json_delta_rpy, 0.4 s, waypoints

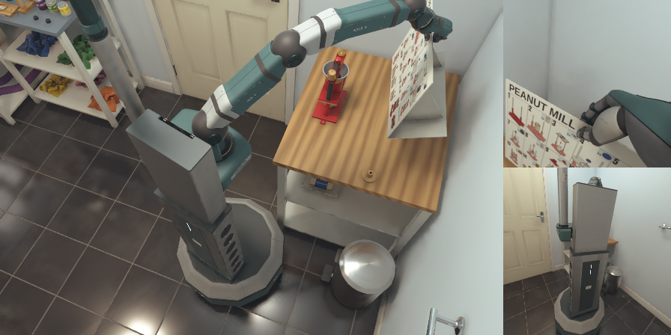R 692 -421 1236, 37 17 -91, 43 -90 0, 0, tips 15 41 124, 24 55 125, 7 52 126. Base. Camera -421 -572 2125, 38 34 -86, 58 -81 -6

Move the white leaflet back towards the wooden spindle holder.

{"arm": {"position": {"x": -0.9, "y": -0.4, "z": -47.2}, "rotation": {"roll": 0.0, "pitch": -0.1, "yaw": 0.1}, "thumb": {"thumb_x": 0.1, "thumb_y": 19.1, "thumb_z": -8.0}, "index": {"index_x": -1.2, "index_y": -5.7, "index_z": -2.1}, "middle": {"middle_x": -1.8, "middle_y": -10.8, "middle_z": -5.8}}}
